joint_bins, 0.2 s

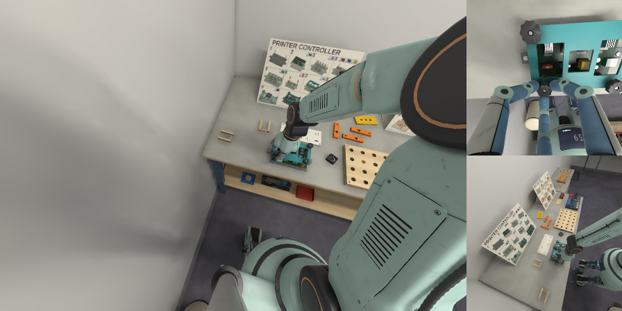R joints -17 22 120 -3 32 142, 386 121 71, 0 1 -100, -54 -84 -1, 20, tips 0 -18 147, 17 9 146, -14 8 146. Torso joints 288. Base. Camera 32 227 669, 44 13 -89, 28 -96 0

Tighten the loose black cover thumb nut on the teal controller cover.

128 128 128 128 127 194 10 128 125 130 132 130 130 124 131 130 128 128 128 128
